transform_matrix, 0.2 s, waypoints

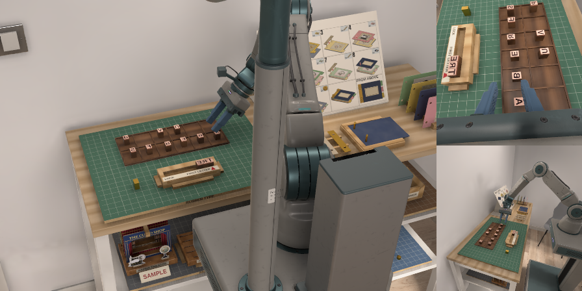R 586 25 903, -2 65 -76, 100 1 -1, 38. Base. Camera -822 492 1932, 76 -26 -60, -33 -94 -1
matrix: -0.003 1.000 -0.016 0.586 0.757 0.013 0.653 0.025 0.653 -0.011 -0.757 0.903; gripper: 0.038
base: 0.000 0.000 0.000

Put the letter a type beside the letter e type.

matrix: 0.001 1.000 -0.007 0.602 0.762 0.004 0.647 0.013 0.647 -0.006 -0.762 0.888
base: 0.000 0.000 -0.001
